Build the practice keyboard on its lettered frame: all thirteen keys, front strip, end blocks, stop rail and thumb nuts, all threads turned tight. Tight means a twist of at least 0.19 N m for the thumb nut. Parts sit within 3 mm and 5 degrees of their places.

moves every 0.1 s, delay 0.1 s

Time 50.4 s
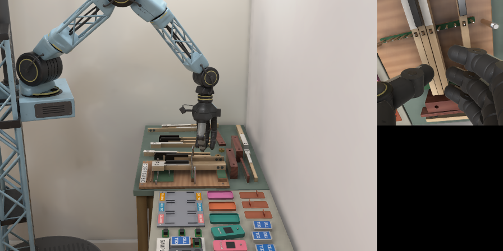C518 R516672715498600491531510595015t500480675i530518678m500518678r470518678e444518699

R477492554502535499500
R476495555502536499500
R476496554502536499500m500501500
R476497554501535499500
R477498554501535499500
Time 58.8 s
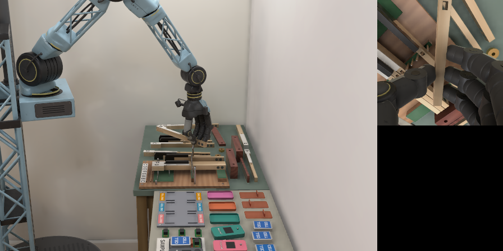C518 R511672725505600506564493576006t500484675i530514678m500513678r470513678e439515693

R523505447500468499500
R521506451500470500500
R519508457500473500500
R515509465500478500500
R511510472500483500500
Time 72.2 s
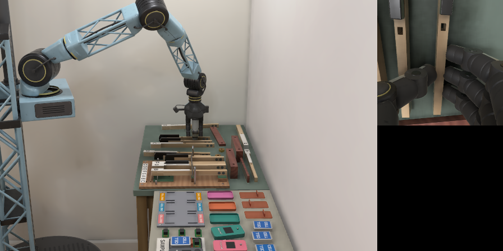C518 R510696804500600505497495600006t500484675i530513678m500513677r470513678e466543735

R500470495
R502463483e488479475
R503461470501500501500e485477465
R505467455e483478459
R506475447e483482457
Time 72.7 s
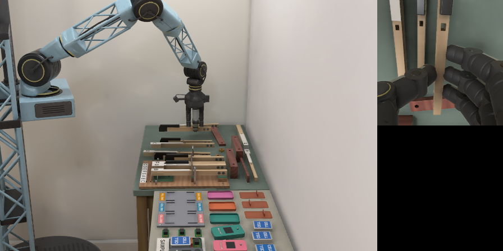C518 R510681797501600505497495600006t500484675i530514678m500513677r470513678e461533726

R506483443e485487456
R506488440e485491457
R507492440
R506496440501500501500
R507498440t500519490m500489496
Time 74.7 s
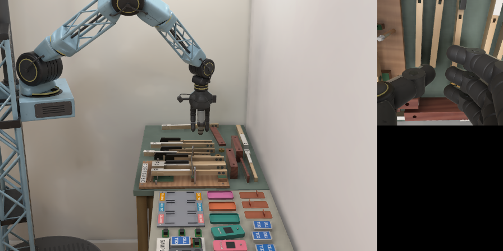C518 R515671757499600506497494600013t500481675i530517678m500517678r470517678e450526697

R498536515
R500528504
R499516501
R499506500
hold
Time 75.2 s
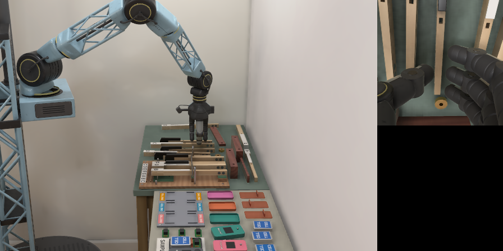C518 R514686766500600505497495600014t500480676i530518678m500518678r470518678e458534705

hold
hold
R499503500
R500508500
R499514500
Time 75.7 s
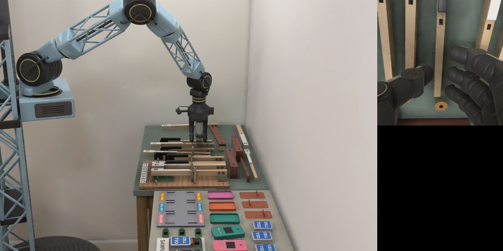C518 R513687765500600505497495600014t500480676i530518678m500518678r470518678e458534705

R499517501
R499516501
R500514500
R500511499
R500508500
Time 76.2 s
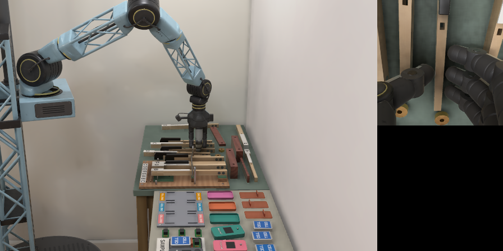C518 R513695766500600505497495600014t500480676i530518678m500518678r470518678e461539707

R500504500
R500502500
hold
Rt500501500i500499500m500499500r500499500
Rt500504500i500496500m500495500r500496500
hold
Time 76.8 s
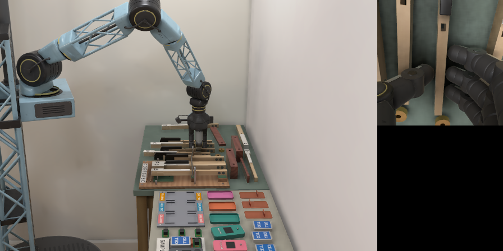C518 R513697766500600505497495600014t500480676i530518678m500517678r470518678e462540708

Rt500504500i500496500m500495500r500496500
Rt500499500i500495500m500500499r500495500
Rt500501500i500500501m500499500r500500501
Rt500511496i500495498m500494498r500496498
Rt500523489i500490495m500488495r500490495
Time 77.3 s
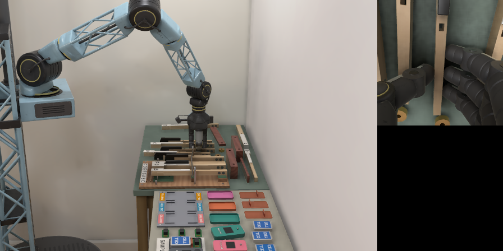C518 R513697765500600505497495600008t500482676i530514679m500514678r470514678e462540708

R500500500t500530484i500485493m500484493r500485493
Rt500528485m500484493
hold
hold
R500494500
R500487500
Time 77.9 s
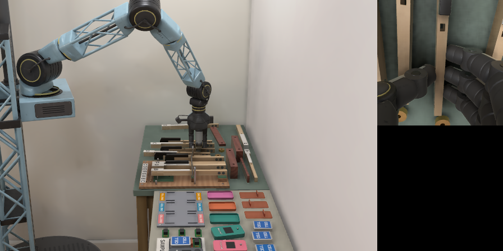C518 R513697765500600505497495600005t500484675i530513678m500513678r470513678e462540708

R500477499
R500468496
R501460485e482479479
R503457472e478479470
R505464457501500501500e476483464
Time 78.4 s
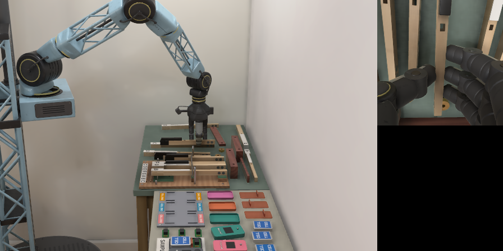C518 R513684763500600505497495600005t500484675i530513678m500513678r470513678e456532704

R506474448e477489462
R507485442501500501500e480497460
R508492439501501501500
R508497439
R507500440501501500500
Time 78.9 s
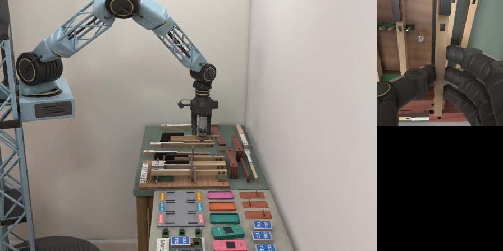C518 R517672737499600507497493600005t500484675i530513678m500513678r470513678e445527684

R506504440501500500500
R507508441501500500500e488515466
R506513449e492518470
R505516460
R503516477
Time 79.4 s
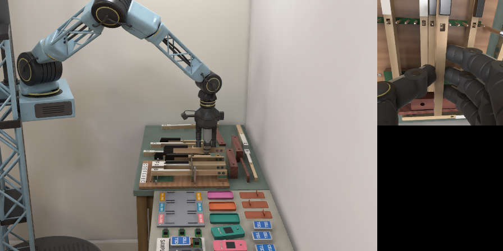C518 R520675704499600509498491600005t500484675i530513678m500513678r470513678e438535664

R501513490
R500508498
hold
hold
hold
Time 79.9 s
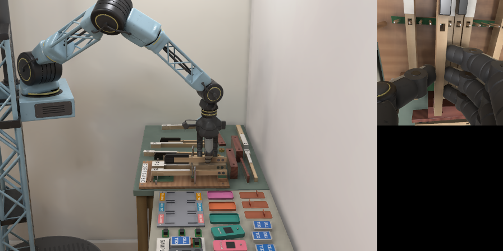C518 R521680700499600509498491600005t500484675i530513678m500513678r470513678e439537663

hold
R499502500
R499504500
R500505500
R500505500
R500505500500500499500
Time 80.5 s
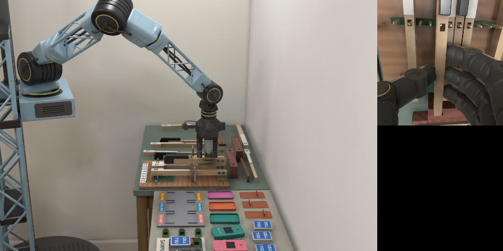C518 R521682700499600509498491600005t500484675i530513678m500513678r470513678e440538663

R500504500
R499503501500500498500
R498502501500500496500
R498502500500500495500
R498501500500501495500
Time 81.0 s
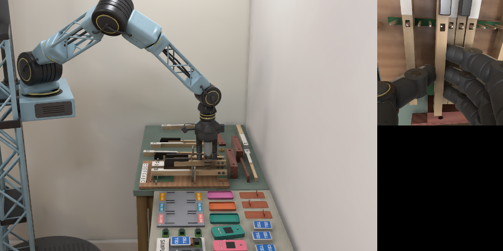C518 R521684700502600509497491600005t500484675i530513678m500513678r470513678e440538663

hold
hold
hold
Rt500514494i500492497m500491497r500492497
R500500500t500501500i500499500m500499500r500499500
Rt500499500i500501500m500501500r500501500
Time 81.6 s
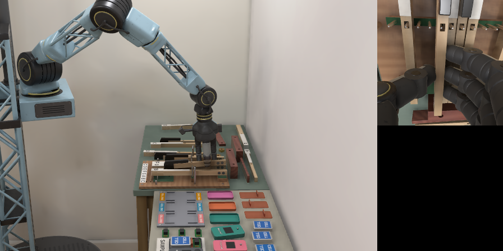C518 R520684700507599509498492600006t500484675i530513678m500513678r470514678e439536664

hold
Rt500500499i500501499m500501499r500501499
Rt500500499r500501499
Rt500500499i500501500m500501500r500501500
hold
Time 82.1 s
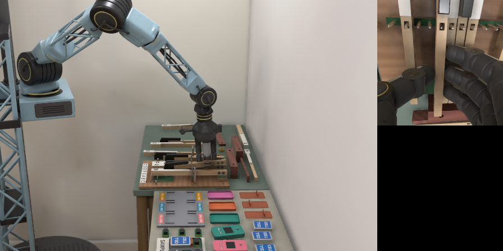C518 R520685700507599509498492600010t500482675i530515678m500515678r470516677e439536664

Ri500502500m500502500r500501500
Rt500499500i500502500m500502500r500501500
Rt500499501
hold
Rt500499501
R500497500r500501500
R500492500
R499486506t500498500i500502500m500502500r500502500
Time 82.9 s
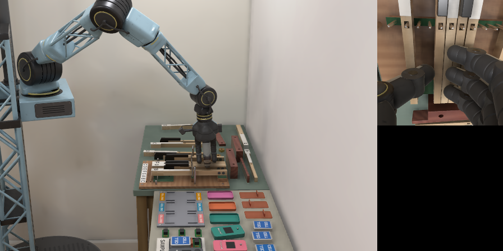C518 R520684700507599509498491600014t500480676i530517678m500517678r470517678e438536664

R499480516501500500500
R498478530502499501500m500501500
R496481544e503490515
R496487553502500502500e509492520
R496492558503500502500e513495523
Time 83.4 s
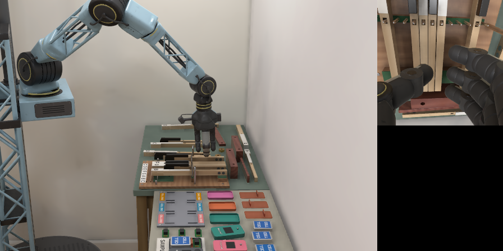C518 R519675711506599510497490599017t500479676i530519678m500519678r470519678e437530668

R496496558503500502500e515497525
R495498558e515499525
R495499558502500501500e516500526
R495500558503500502500
R495502558503500502500
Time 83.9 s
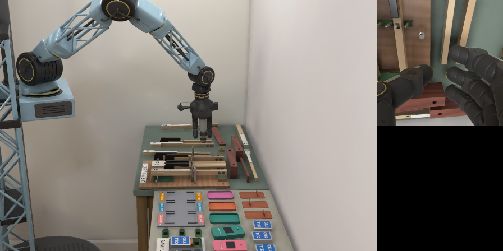C518 R517673742503599514498486599017t500479676i530519678m500519678r470519678e445528682

R495505558503500501500
R495509557503500501500
R496514555503500502500
R497519547
R497523536502500500500e518519520
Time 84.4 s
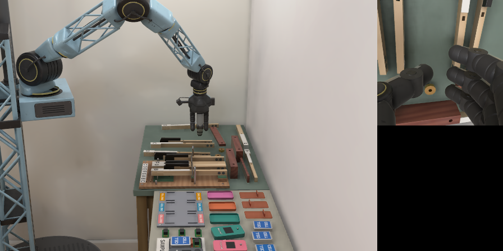C518 R514677772500598519499481598017t500479676i530519678m500519678r470519678e454532698

R497523522e514518511
R499518510501500500500e509514506
R500511503e505507503
R500504500e501502500
Re500500499
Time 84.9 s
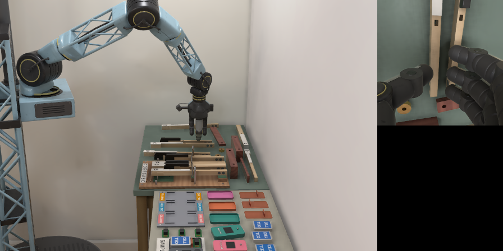C518 R514686783499598520498480598017t500479676i530519678m500519678r470519678e461539705

hold
hold
R500503500
R500506500
R500512500
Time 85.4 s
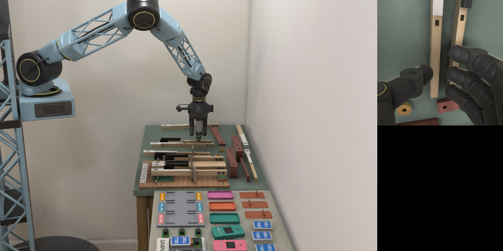C518 R514688782500598520499480598017t500479676i530519678m500519678r470519678e461540705

R500516500
R500517500
R500514500
R499510500
R500507500
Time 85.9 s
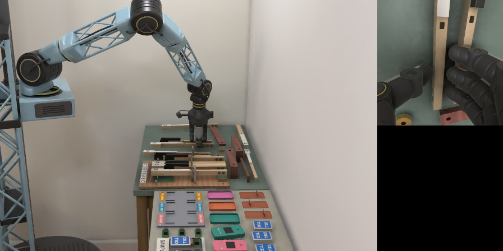C518 R514695782500598520498480598017t500479676i530519678m500519678r470519678e464544706

R500504500
hold
hold
Rt500501500i500499500m500499500r500499500
Rt500504500i500496500m500496500r500496500
Rt500506498i500497499m500497499r500497499
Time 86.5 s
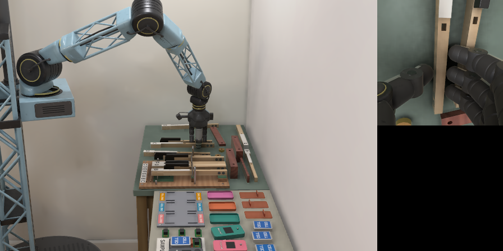C518 R514696782500598520498480598016t500479676i530519678m500518678r470519678e465545707

Rt500516493i500492497m500492497r500492497
Rt500519492i500491497m500491497r500491497
Rt500517493m500491497
Rt500517492i500491497m500490497r500491497
R500499497i500490497
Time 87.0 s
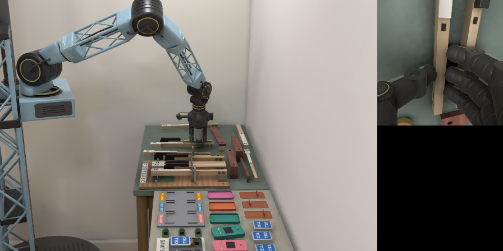C518 R514696782500598520498480598008t500484674i530516677m500516677r470516677e465545707

R500499494t500516493
R500499492i500491497m500491497
R500499492t500515494i500492497m500492497r500492497
Rt500514494
Ri500493497
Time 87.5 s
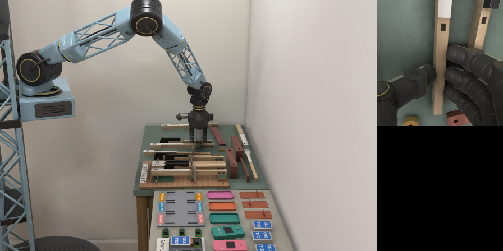C518 R514696779500598520498480598008t500483675i530515677m500515677r470515677e464545704

Rt500513495m500493498r500493498
R500500500
Rt500510496i500495498m500495498r500495498
Rt500503498i500498499m500498499r500498499
Rt500500499i500501500m500501500r500501500
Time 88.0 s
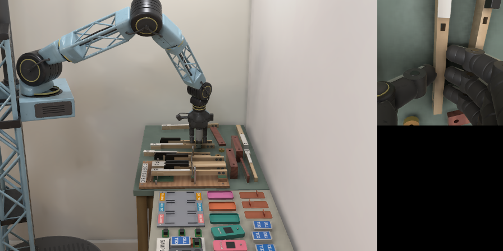C518 R514696779500598520498480598009t500483675i530515677m500515677r470515677e464545704

Rt500499500
Ri500501500m500501500r500501500
Rt500499500i500501500m500501500r500501500
Ri500502500m500502500r500502500
Ri500501500
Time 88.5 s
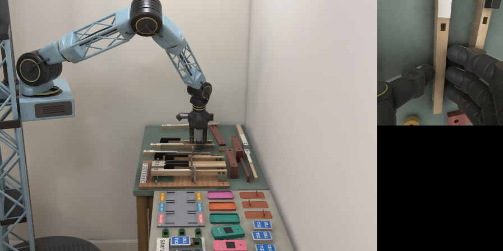C518 R514696779500598520498480598013t500481675i530517678m500517678r470517677e464545704

Rr500501500
Rt500498500i500501500m500501500r500501500
Ri500502500m500501500
Rm500501500r500501500
Rt500498501r500501501
hold
R500500500499500500500m500501500
R500501501496500500500
R500502502492500500500
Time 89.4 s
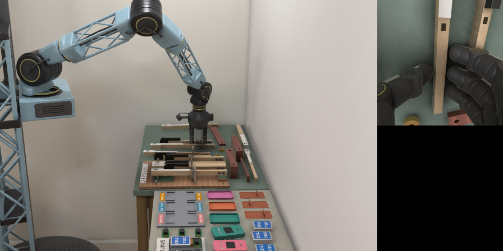C518 R514696779500598519499481598019t500478676i530520678m500520678r470520678e464544705

R500502502490500500500
R500501502491500500500
R500501501493500500500
hold
R500500500
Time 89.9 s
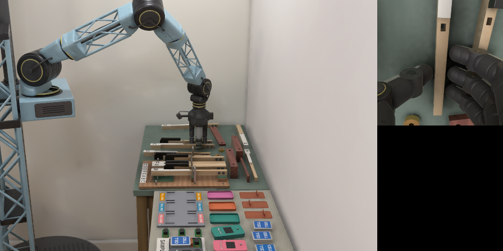C518 R514697779500600505499495600019t500478676i530520678m500520678r470520678e465541718

hold
Rt500502500i500499501m500499501r500498500
Rt500505500i500496501m500496501r500494500
Ri500496500m500495500
Rt500505500i500494500m500494500r500494500
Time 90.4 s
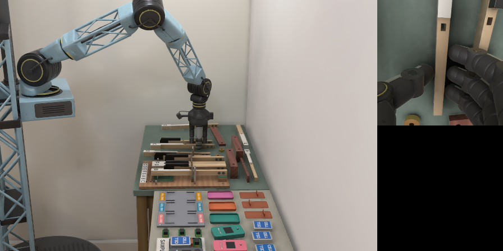C518 R514697779500600505499495600015t500480676i530518679m500518679r470517678e465541719

Rt500501500i500494500m500494500r500499500
Ri500499500m500499500r500498500
Rt500512495i500495497m500495497r500493497
Rt500523489i500490495m500490495r500487495
Rt500531484i500485493m500485493r500483492
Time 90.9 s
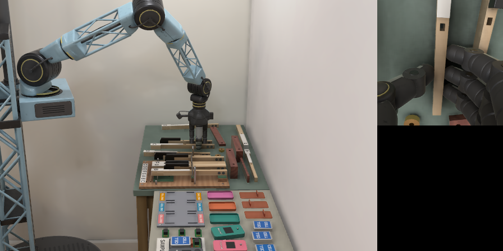C518 R514697779500600505499495600009t500482676i530515678m500515678r470514678e465541719

Rt500529485r500484493
Rm500485494
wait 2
R500494500
R500488500
R500479500
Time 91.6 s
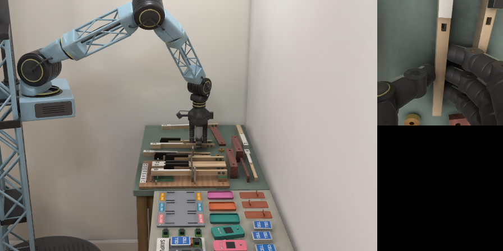C518 R514696779500600505499495600007t500484675i530515678m500514678r470514678e464541719

R500472498
R501461492
R502456484
R504457471e479477469
R505465459501499501500e479483462
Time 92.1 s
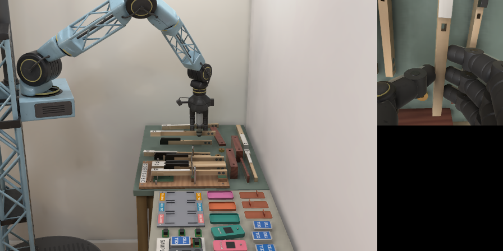C518 R514678775500600505498495600007t500484675i530515678m500514678r470514678e457530714

R507476448e481490460
R507487444501499501500e484496461
R508495444501499501500e487501461
R507499443e488504463
R507503443501499501500
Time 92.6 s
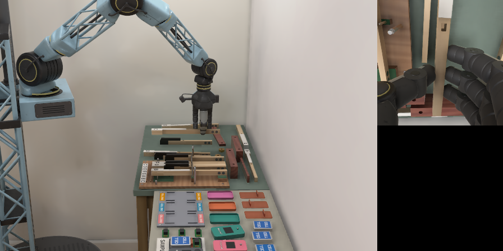C518 R518669748499600507497493600007t500484675i530515678m500514678r470514678e448525694

R507508447
R505519461
R503527476
R501524490
R500516497
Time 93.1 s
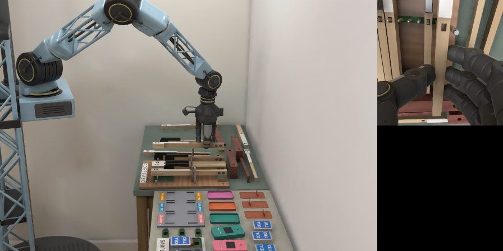C518 R520677727498600508496492600007t500484675i530515678m500514678r470514678e446531680

R499507500
R500502500
hold
hold
R499502500
R499504500
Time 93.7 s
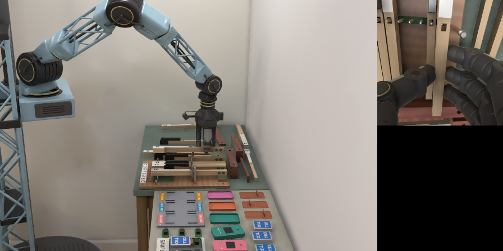C518 R520680727498600508496492600007t500484675i530515678m500514678r470514678e448533680

R500505500500500499500
R500505501
R500504501
R500504500
R499503500500500498500
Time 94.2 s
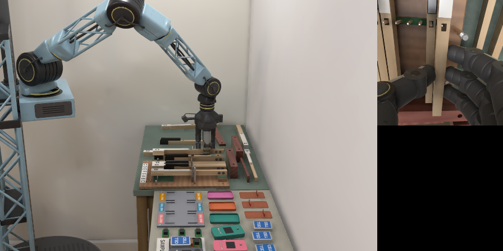C518 R520683727499600508496492600007t500484675i530515678m500514678r470514678e449534681

R498502500500500496500
R498501501500500495500
R498501500500500496500
R499500500500500497500
hold
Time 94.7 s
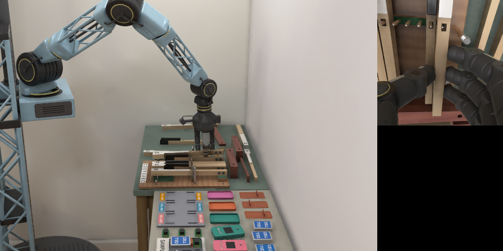C518 R520684727505600508496492600007t500484675i530515678m500514678r470514678e448532682

hold
hold
R500500500t500521490i500488495m500488495r500488495
Rt500507498i500496499m500496499r500496499
Rt500499500i500501500m500501500r500501500
hold
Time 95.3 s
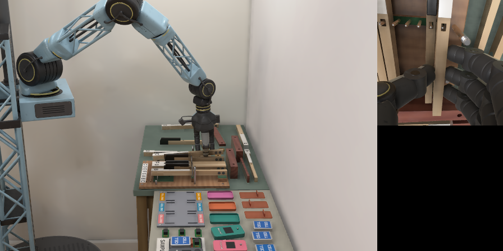C518 R520684727506600508495493600009t500483676i530515678m500515678r470514678e447531682

Ri500501500m500501500r500501500
Rt500500499
Rt500499499i500502499m500502499r500502499
hold
Ri500501500m500501500r500501500
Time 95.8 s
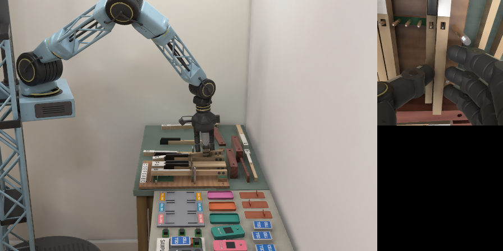C518 R520684727506600508495493600013t500480675i530517678m500517678r470516678e447531682

R500500500m500501500r500502500
Rt500499501i500501501
Rm500501500
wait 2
R500494500
R500487500i500499500e494495494
R500475501e488488494
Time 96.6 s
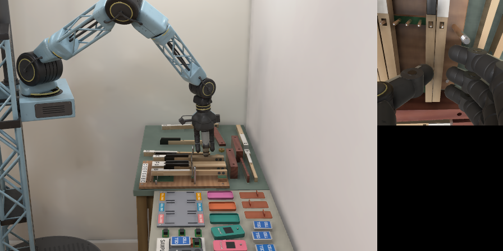C518 R520683727506600508495493600016t500479676i530519678m500518678r470518678e447531682

R499465504
R498455513
R497452525500500501500
R495465540500500502500
R494482552500501502500
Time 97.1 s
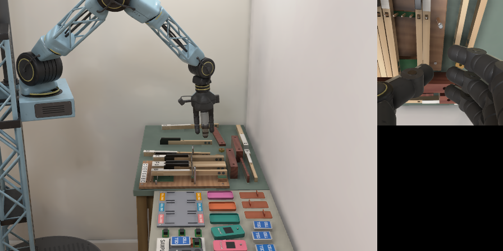C518 R519662734506600507496493600016t500479676i530518678m500518678r470518678e439520684

R493495559499501502500
R492499561499501502500e516500535
R492502561499501502500e517504534
R493505560500501502500
R493512559500501502500
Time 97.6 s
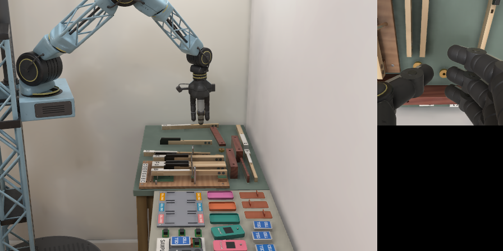C518 R515661768502600506498494600016t500479676i530518678m500518678r470518678e447518705

R493519556500501502500
R494531548
R495541538500501501500
R497544525e522528523
R498540514e518525515
